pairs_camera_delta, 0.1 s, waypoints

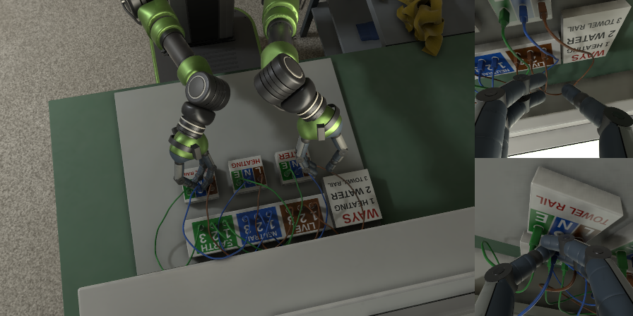R -97 63 941, 11 80 60, 82 -41 39, 0, tips 0 -7 143, 12 -6 140, -12 11 146. L 186 18 860, 17 78 61, 98 -9 -16, 18, tips 0 18 145, 12 -17 147, -12 -17 146. Base. Camera 992, 4 -28 -96

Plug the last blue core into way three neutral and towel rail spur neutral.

R: rotation rx=+0.3 ry=+0.1 rz=-0.1 thumb thumb_x=+0 thumb_y=-1 thumb_z=+0 index index_x=+0 index_y=+1 index_z=+0 middle middle_x=+0 middle_y=+1 middle_z=+0 | L: position x=+1 y=+1 z=+0 rotation rx=+0.3 ry=+0.0 rz=+0.1 grip=+1 thumb thumb_x=+0 thumb_y=+1 thumb_z=+0 index index_x=+0 index_y=+0 index_z=+0 middle middle_x=+0 middle_y=+0 middle_z=+0 | base forward=+0 left=+0 turn_left=+0.0
